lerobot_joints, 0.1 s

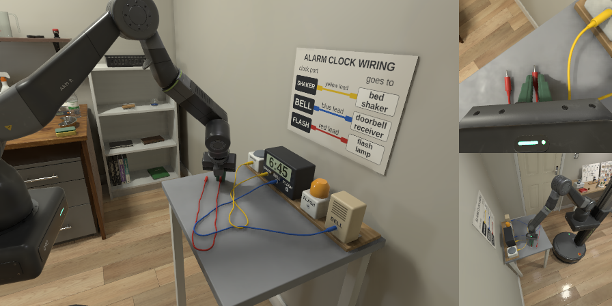R joints -16 62 71 40 36 -83, 646 203 17, 16 44 -88, 93 -36 0, 9. Torso joints 478. Base. Camera 427 -626 489, 27 88 -40, 96 -28 2
{"j1.pos": -15.9, "j2.pos": 61.5, "j3.pos": 71.4, "j4.pos": 39.6, "j5.pos": 36.3, "j6.pos": -83.5, "grip.pos": 9, "t1.pos": 478.0, "forward.pos": 0.0, "left.pos": 0.0, "turn_left.pos": 0.0}

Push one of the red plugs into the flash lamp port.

{"j1.pos": -16.0, "j2.pos": 60.6, "j3.pos": 71.7, "j4.pos": 39.1, "j5.pos": 36.7, "j6.pos": -82.8, "grip.pos": 0, "t1.pos": 478.0, "forward.pos": 0.2, "left.pos": 0.0, "turn_left.pos": 0.0}
